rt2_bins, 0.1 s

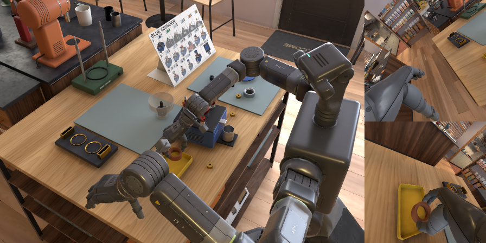R 504 11 82, -1 0 -100, 66 75 0, 50, tips 15 14 124, 25 79 125, 6 80 125, -10 43 57, -22 41 52. L 399 487 408, 0 0 -100, -100 0 0, 96, tips 15 12 123, 21 -106 124, 4 -106 125, -13 -107 122, -28 -104 102. Base. Camera 27 858 1142, 34 -65 -68, -90 -44 -2

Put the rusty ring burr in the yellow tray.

0 128 128 128 128 128 128 161 128 128 128 128 128 128 128 128 128 128 128 128 128 128 128 128 128 128 128 128 128 0 128 128 128 128 128 128 128 128 128 128 128 128 128 128 128 128 128 128
